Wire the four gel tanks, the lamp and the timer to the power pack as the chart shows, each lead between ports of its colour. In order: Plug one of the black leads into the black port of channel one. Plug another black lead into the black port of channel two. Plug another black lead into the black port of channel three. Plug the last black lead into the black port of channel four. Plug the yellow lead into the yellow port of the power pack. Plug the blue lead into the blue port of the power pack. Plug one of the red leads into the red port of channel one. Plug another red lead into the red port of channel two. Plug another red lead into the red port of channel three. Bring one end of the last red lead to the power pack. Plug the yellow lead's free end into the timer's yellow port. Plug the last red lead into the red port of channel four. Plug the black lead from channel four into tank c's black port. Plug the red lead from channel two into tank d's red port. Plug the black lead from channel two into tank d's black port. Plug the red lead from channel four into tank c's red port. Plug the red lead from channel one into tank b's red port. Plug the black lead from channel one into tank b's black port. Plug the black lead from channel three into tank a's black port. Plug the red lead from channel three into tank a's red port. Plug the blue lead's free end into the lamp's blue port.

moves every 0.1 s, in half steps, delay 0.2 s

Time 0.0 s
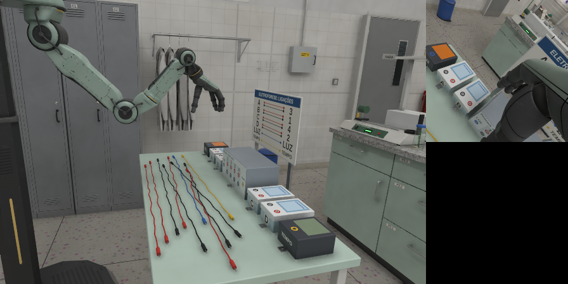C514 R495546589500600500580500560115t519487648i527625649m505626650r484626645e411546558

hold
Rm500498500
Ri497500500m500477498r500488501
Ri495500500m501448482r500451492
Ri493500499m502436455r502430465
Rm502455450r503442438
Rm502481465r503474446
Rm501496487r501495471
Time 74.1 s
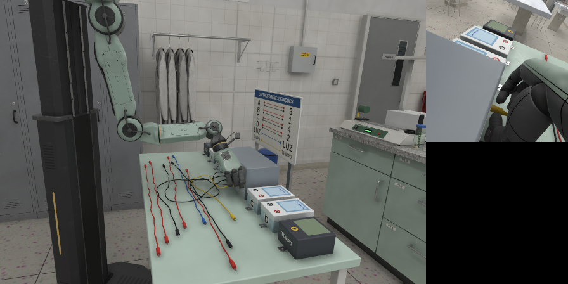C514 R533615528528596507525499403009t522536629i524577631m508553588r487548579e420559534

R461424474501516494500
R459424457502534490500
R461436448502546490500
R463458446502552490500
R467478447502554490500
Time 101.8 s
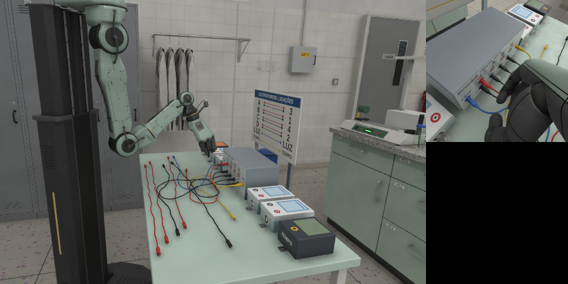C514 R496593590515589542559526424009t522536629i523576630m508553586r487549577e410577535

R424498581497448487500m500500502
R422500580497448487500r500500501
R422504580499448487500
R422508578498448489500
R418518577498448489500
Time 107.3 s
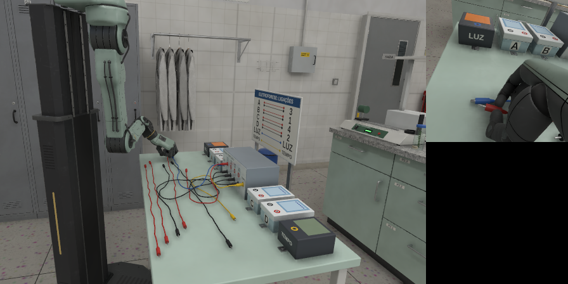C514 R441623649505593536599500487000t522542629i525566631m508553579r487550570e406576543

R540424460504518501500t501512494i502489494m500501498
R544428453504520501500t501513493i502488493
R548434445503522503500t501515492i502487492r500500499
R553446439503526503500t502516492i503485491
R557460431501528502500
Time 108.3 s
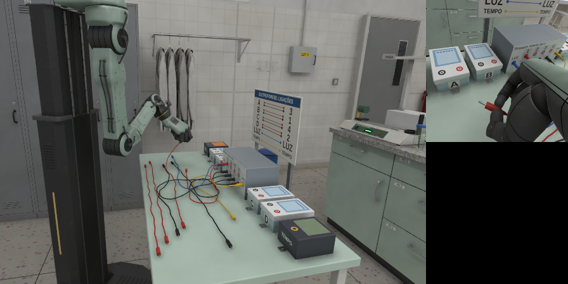C514 R468595617515591538584508447000t523543628i525566631m508554576r487551567e407577534

R558500419499530504500
R558502419499532504500
R558502419500532502500
R556504419500532502500
R556508419499532504500
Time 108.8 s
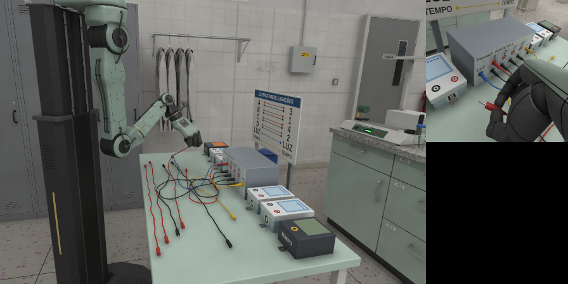C514 R485595594520592533566513426000t523543628i525566631m508554576r487551567e406577532

R556510419499530504500
R556514419499530504500
R555524421501532504500
R554534426499530504500
R548544437499526506500
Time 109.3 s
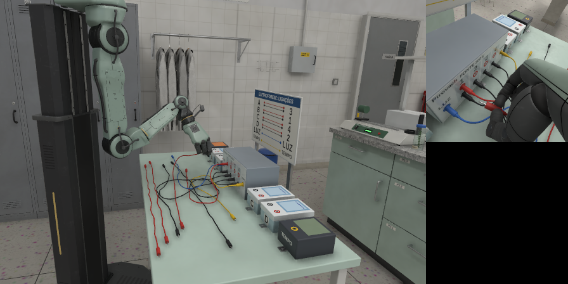C514 R500599572524593529541517410000t523543628i525566631m508554576r487551567e408577533

R543548455499520506500
R542542479497514503500
R536532496
R520516501
hold
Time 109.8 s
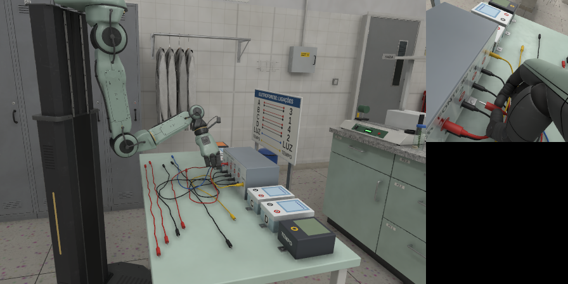C514 R512610562524594524526518405000t523543628i525566631m508554576r487551567e415576536

Rt502513494i503487492m500500499
Rt501509496i502491495r500501499
Rt501507497i502493496
hold
Rr500500501
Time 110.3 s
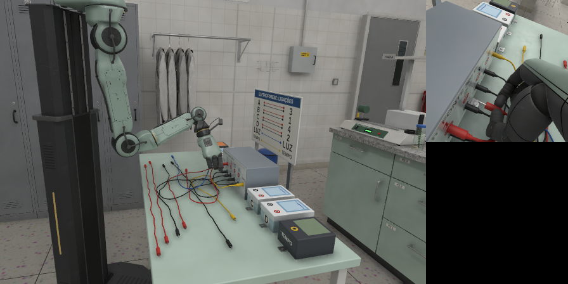C514 R512610562524594524525517405000t523543629i525566631m508554575r487552567e415576536

hold
R504500501500500502500
R514504503499500506500
R521508507498500508500
R521506507499500506500
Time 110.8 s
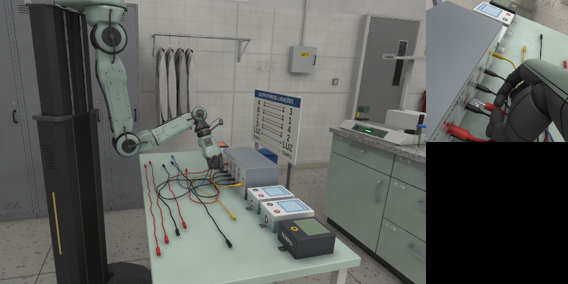C514 R514611562523595523525517405000t523543629i526566631m508554575r487552567e417576537

R515500506
R510498502
R508498502
R508500502
R509500504
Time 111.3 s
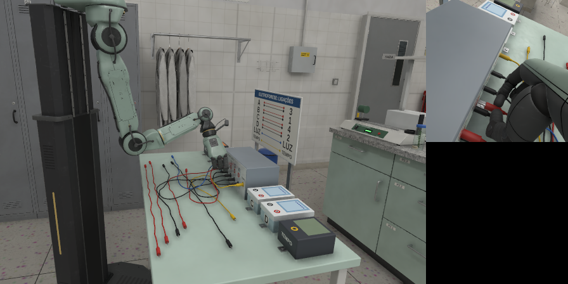C514 R518611563520595523525518405000t523543629i526566631m508554575r487552567e422575539

R509498504
R507498504t501508497i500491495
Rt502510496i501490494
Rt502512495i502488493
Rt503513494i503487492
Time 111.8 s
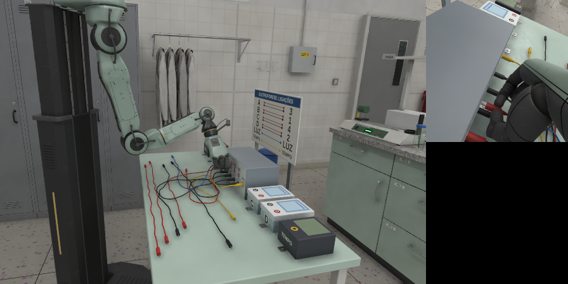C514 R519611564520595523524518405000t522543629i525566631m508554575r487552567e423575540

Rt503515493i503485491
R505500503t503516492i504485490
R509498504
R513498505t503515492
R513500507
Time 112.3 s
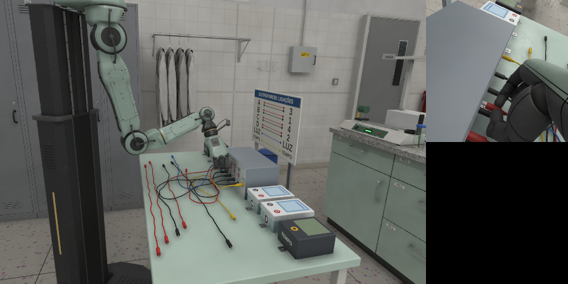C514 R520611564520595523525518405000t522543629i525566631m508554575r487552567e423575540

R517498508
R519498508
R521498509
R517498506
Rt503515492
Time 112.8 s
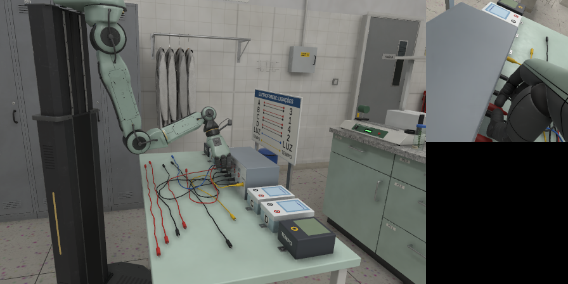C514 R522611565520595522524517405000t521544628i525567631m508554575r487552567e426574541

R515498508
hold
R515500508
hold
R509500504
R503498503
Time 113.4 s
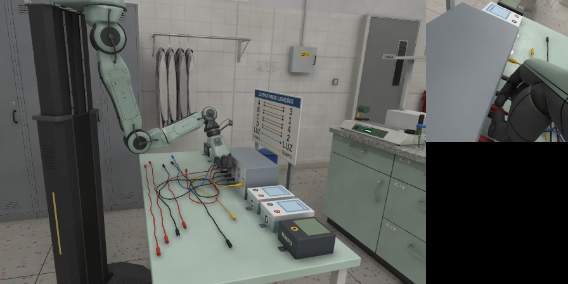C514 R522611565520595523524517405000t520544628i524567631m508554575r487552567e426574541

hold
hold
R504498501t502510495i502489494
R502500500t501502499i501497499
Rt500499500i500501500
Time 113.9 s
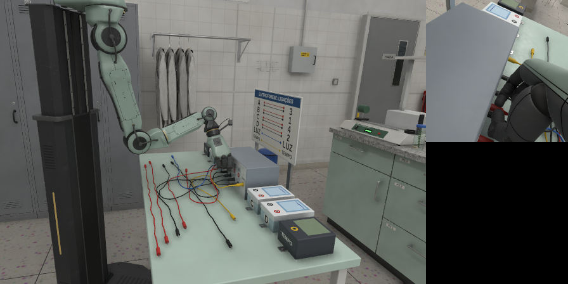C514 R522611565520595523524518405000t520544628i524567631m508554575r487552567e425575541

R501496502
R497482497t500499500i500501500
R488464489t500499500
R475448476498504500500t500496500i499504499m500500501r500499501
R465442457499510498500t501493500i499508499m500499506r500498505
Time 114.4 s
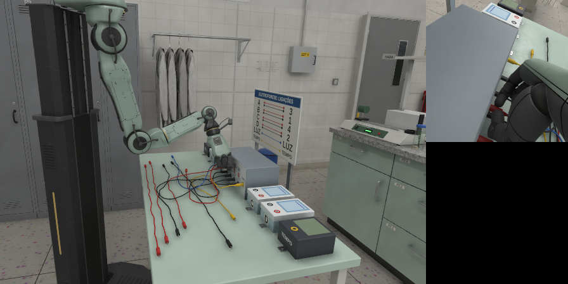C514 R521608564520595523525518405000t520542628i524569631m508554575r487552567e425575541

R463452428497520493500t501495500m500497509r500497508
R463468405496530491500t501498500m500498509r500497508
R459482392496536491500t501500500m500500507r500499506
R458490390494538490500m500501505r500500504
R456494391494540490500
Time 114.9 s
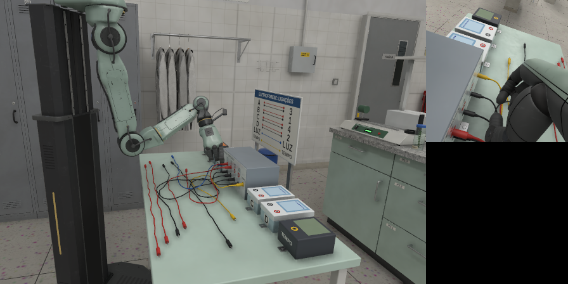C514 R512596546530594517508515401008t521537628i523576630m508552585r487548576e416576535

R456496391494540492500
R453498393492540492500m500500501r500500501
R453498393492542492500
R451498394491544494500
R448498396491546496500
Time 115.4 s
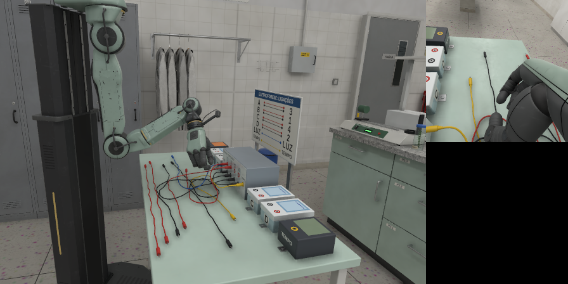C514 R501594518540592502476512404009t522537628i523577631m508553589r487549579e406577531

R448502397493546496500
R446506397493548496500
R446516399492548498500
R445528403494550501500
R448550416497550505500
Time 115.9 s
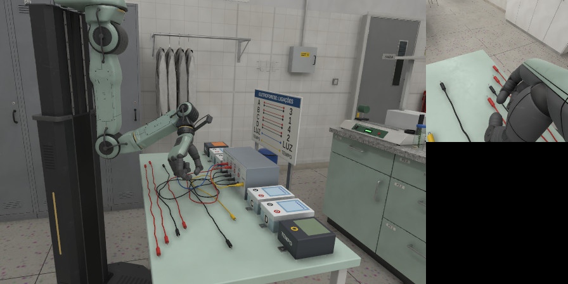C514 R486595485540589477436509424009t522537628i523577631m508552589r487549580e401577531

R451568427500548508500
R458578443504542511500
R463580456506536512500
R468570468504528511500
R477552476504522509500
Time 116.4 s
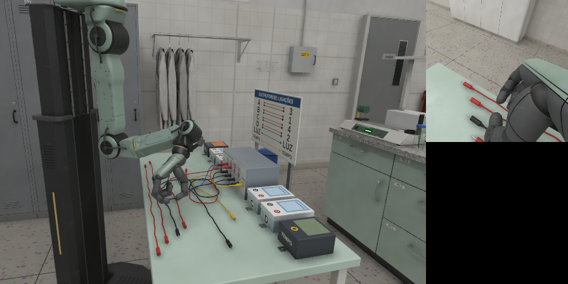C514 R472611464522591465410505457009t522537628i523577631m508552589r487549580e407577530

R488528489
R497508497500504500500
hold
hold
R504502491
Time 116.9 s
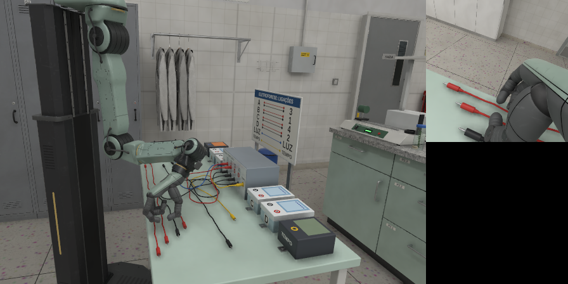C514 R467621460513593465405502470009t522537628i523577631m508552589r487549580e410577529

R509506479501500502500
R510508474
R511508470500502502500
R512508468
R510508467
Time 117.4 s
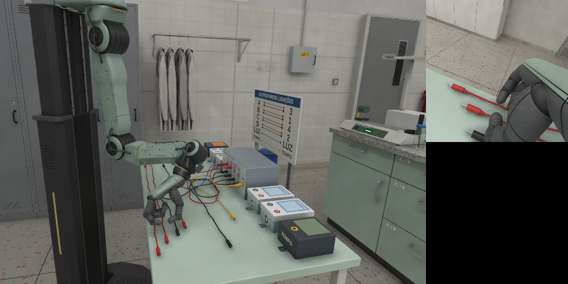C514 R469622456511593465404501471009t522537628i523577631m508552589r487549580e415577526

R510508467502500500500
R507508469
R506512475500502502500
R504518482
R502524490
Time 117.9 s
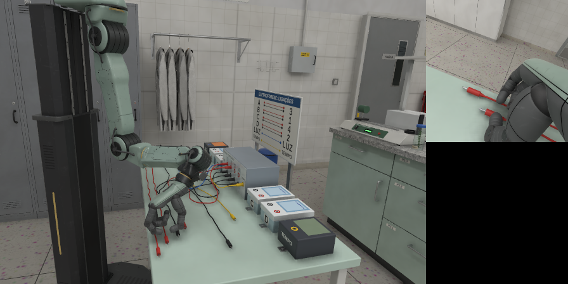C514 R471625447510593466404500472009t522537628i523577631m508552589r487549580e420576522

R500526500
R497518512
R494506519
R494502519
R497502514
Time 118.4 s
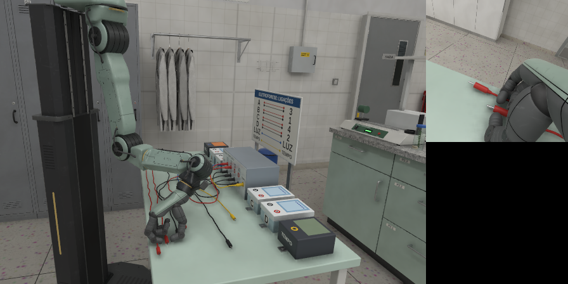C514 R472630446509593465404499472009t522537628i524577630m508552589r487549580e421575522

R499502506
hold
Ri500499500
Rt500500501
Rt500501501
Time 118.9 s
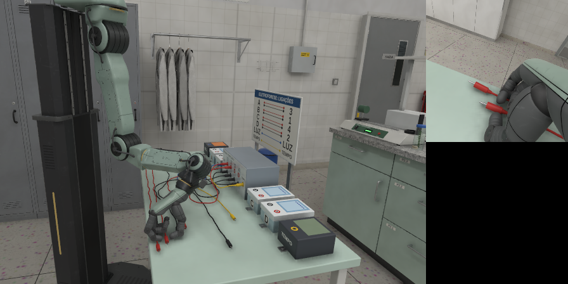C514 R471630449509593465404499472009t522537628i524576630m508552589r487549580e419576523

Rt500504500i500495500
Rt500504500
Ri501495500
Ri501495500
Rt500502500i501495500
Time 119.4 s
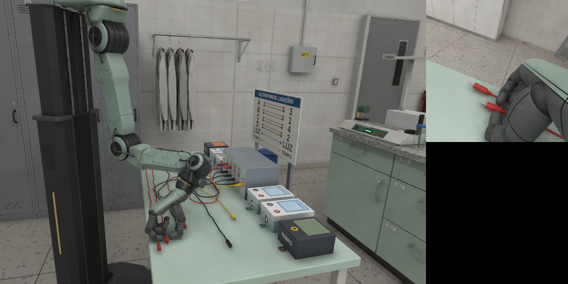C514 R471630449509593465404499472003t523540628i524572630m508552589r487549580e419576523

Rt499503500i500495500
Rt500499500i499500500
R500504500t500502499i500498499m500500499r500500499
Rt500504498i501496498m500499496r500500496
hold
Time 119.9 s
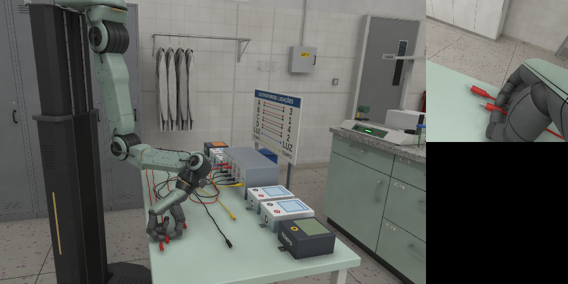C514 R471630449509593465404499472000t522541629i524568631m508552589r487549580e419576523

R500502500m500500496r500500496
Rm500500496r500500497
Rm500500496r500500497
Rm500500496r500500497
Rm500500497r500501497
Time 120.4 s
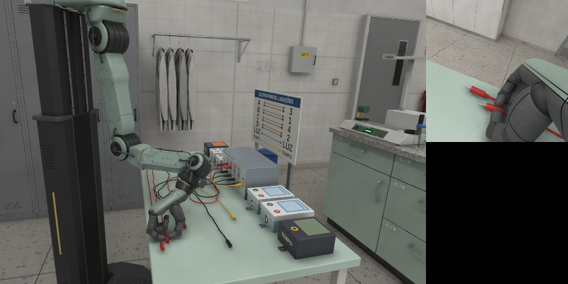C514 R471631449509593465404499472000t522542628i525567630m508552584r487549574e419576523

hold
Rm500501498r500501498
R500494500t501507498i501493497m500501499r500501499
R500476500t501512495i502489494
R505456503500496498500i502489494m500501499r500501499
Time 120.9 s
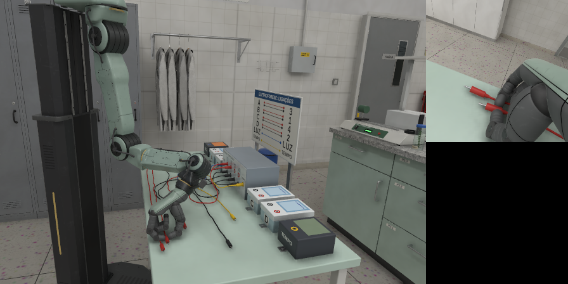C514 R471630449509593466404499472000t522542628i525567630m508553579r487550570e419576523

R511438513499492498500t501507497i501493497m500501498r500501498
R517426524497484497500t501507497i501492496m500501498
R526418537495476495500t501509496i502491495
R532418548496470493500t501511495i502489494m500500499
R534426555497466495500t502512494i503488493
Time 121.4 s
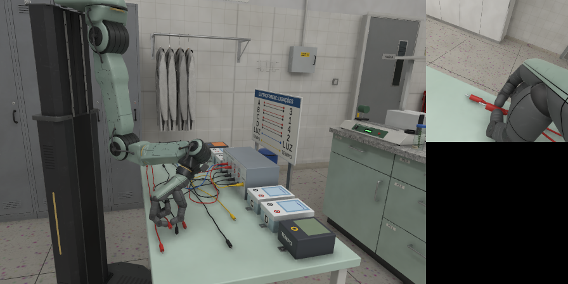C514 R474615453515593465407501463000t522543628i525567631m508554577r487551568e416576526

R538438566499462496500t502514493i503486492
R541456577501460496500t502515492i502485491
R542472586502458499500
R541484590504456499500
R540490592506456499500
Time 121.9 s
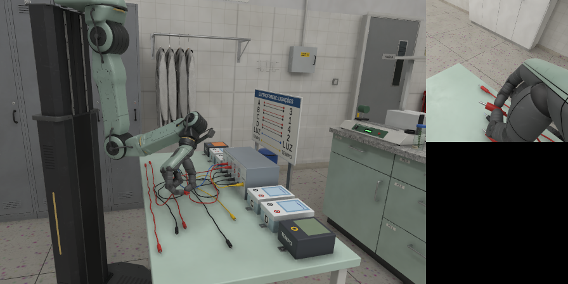C514 R485598472530591472425504433000t522543628i525566631m508554576r487551568e409577530

R540496593508458502500
R540500593508458502500
R540502593508458502500
R537506595510458502500
R535506596510458502500
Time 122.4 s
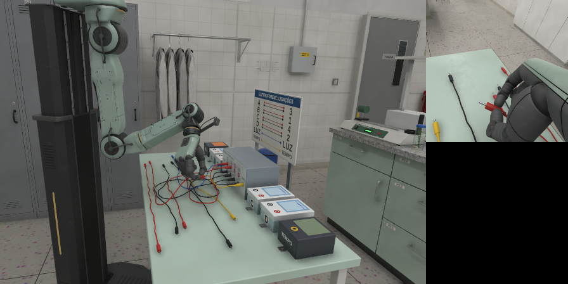C514 R496596498536593490458507410000t522543628i525566631m508554576r487551568e406577531

R535508596508458502500
R537510597507460504500
R535516596507460504500
R533524596507460504500
R529534589507462504500
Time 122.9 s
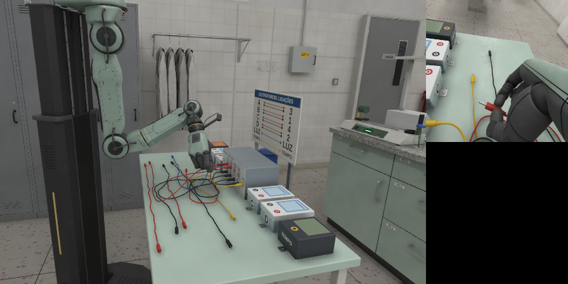C514 R505597523534594507490511401000t522543628i525566631m508554576r487551568e408577531

R527540580507466504500
R528542564505474503500
R531538544504484501500
R527528525504492501500
R514512509
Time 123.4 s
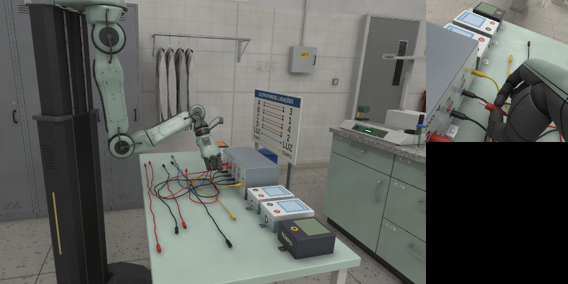C514 R513608547525594522523516404000t522543628i525566631m508554576r487551568e413577534

R504502501
Rt502514492i502486491r500501499
Rt501510495i501490494m500500499
R506502501t501507497i500493496
R517508506500500502500
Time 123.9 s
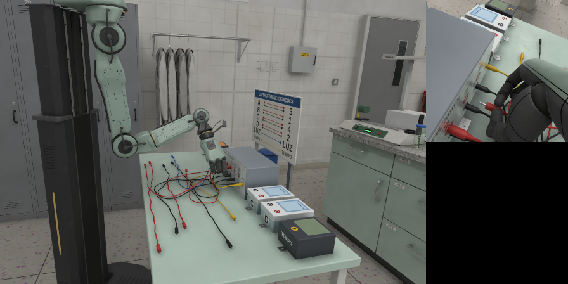C514 R516610550524594524525518405000t523543628i527566631m508554576r487552567e414577534

R523508507
R519504506
R513500505
R510498502
R510498502
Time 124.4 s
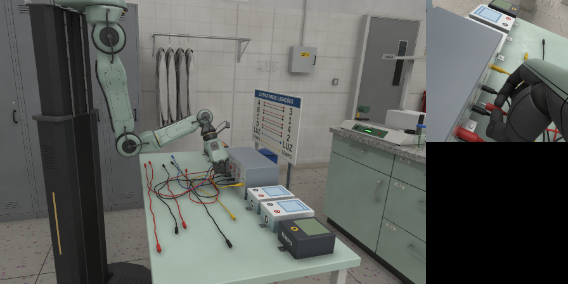C514 R520612551523595523525518405000t522543629i525566631m508554575r487552567e418576536

R510500502
R508500502
R508498502
R508498502i501492495m500500501
Rt502509495i502490494
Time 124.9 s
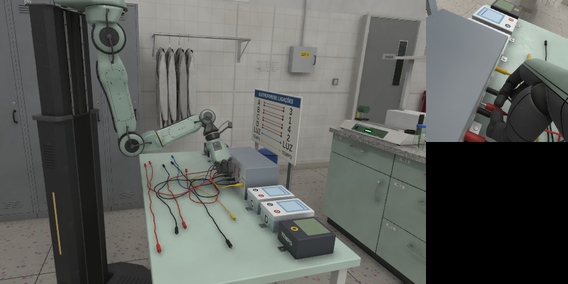C514 R522612552523594523525518405000t522543629i525567631m508554575r487552567e421576536

Rt502511494i502489493
Rt503513494i503488493
Rt503514493i503486492
Rt503515492i502485490
hold
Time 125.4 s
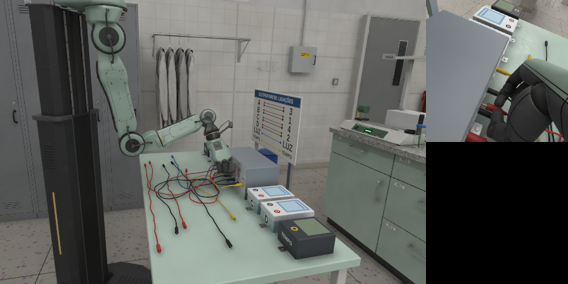C514 R523611551523594523525518405000t522543629i527567631m508554576r487552567e421576537

hold
R506500501
R509500504
R513500507
R515498508
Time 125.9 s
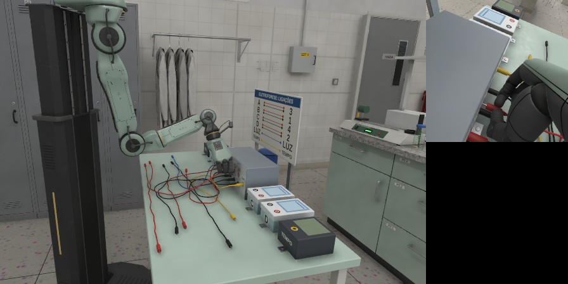C514 R523611552523594523525518405000t522543629i525567631m508554576r487552567e421576537

R519498508
R521500507
R519498506
R513500505
R513500507
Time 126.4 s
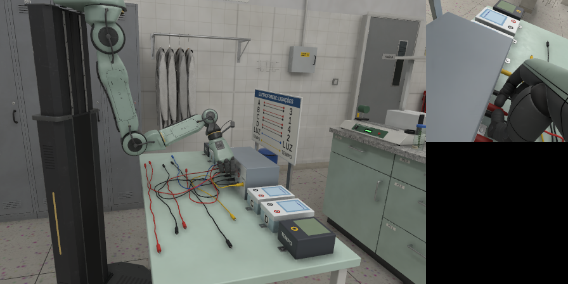C514 R526611553523595523524518405000t521543628i525567631m508554576r487552567e424575538

R515500508
hold
hold
R509500504
R506500501
R504500501
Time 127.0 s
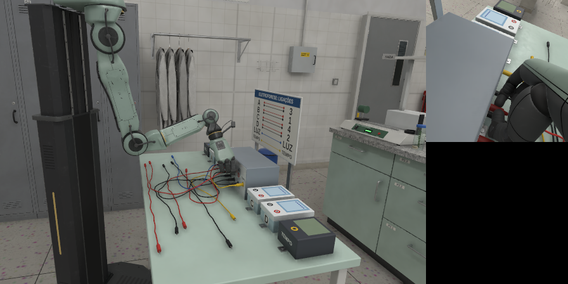C514 R526611553523594523524518405000t520544628i525567631m508554576r487552567e424575538

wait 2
R503500503t502508497i502492496
R501500502t499500500i500499500
Rt500499500i500501500
R502498500
R495484497t501499500i500501500
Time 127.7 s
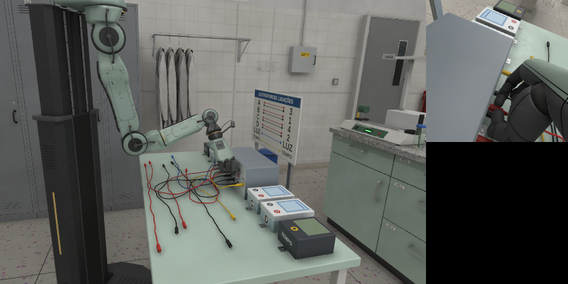C514 R525611553523594523525518405000t521543628i525567631m508554576r487552567e423575538

R487464493t500498500i499501500
R469448493498496500500t500495500i499505500m500500501r500499501
R452440501497488497500t501493500i499508499m500499506r500498506
R431450531497476493500t501496500m500500507
R415466558496466491500m500500507r500499506
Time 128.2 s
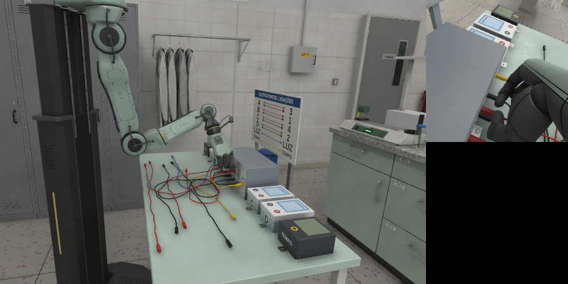C514 R521602552523594523527517405004t520539628i524571631m508554577r487552568e420576536

R404478568494460488500t501500500m499500507r500499506
R402486568496458489500m499499506r500499506
R401492563498458491500r500499504
R404494560497458493500r500499502
R409496557499458494500m500500501
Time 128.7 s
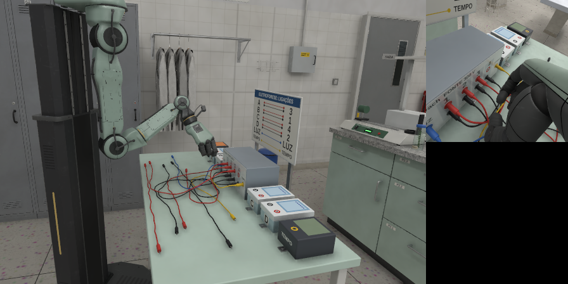C514 R496594568524593527559508419009t522536628i524577630m508553588r487549578e398577525

R414496552499460494500
R414498550501460494500
R415498546501458494500
R416500544501458496500
R414502542503458497500
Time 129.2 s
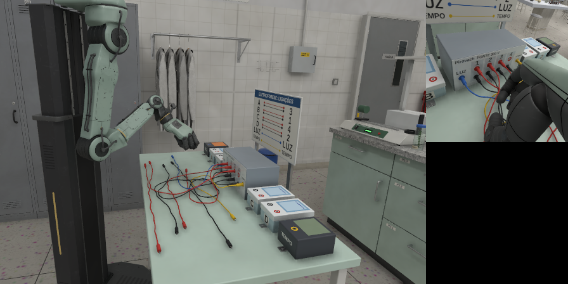C514 R471592583520592533585500447009t522536628i524577631m508552589r487548579e392573505

R414504542503458497500
R413512539502456499500
R410522534500454500500
R409534528500456502500
R412556525499458504500
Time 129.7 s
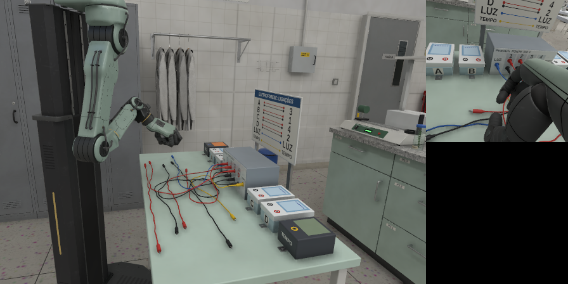C514 R447594594510592539599496484009t522536628i524577631m508552589r487548579e402568489

R419576520497460505500
R431584515495466505500
R442580509497474505500
R455570506497480505500
R469552503497484503500
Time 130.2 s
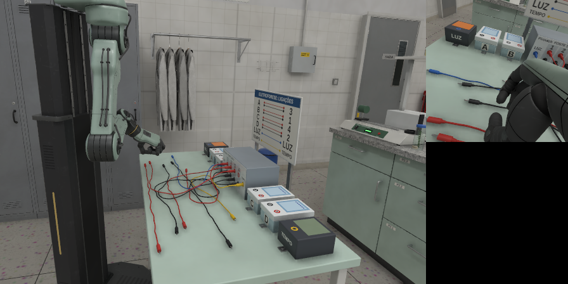C514 R425612599495593536598498519009t522536628i524577631m508552589r487548579e415565484

R481526502
hold
hold
R496510518
R490520535
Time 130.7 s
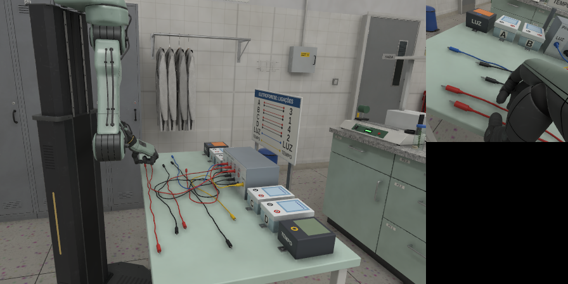C514 R419621600490593535596500528009t522536628i524577631m508552589r487548579e417565485

R487524546
R486524550
R488524544
R490522535
R493520521
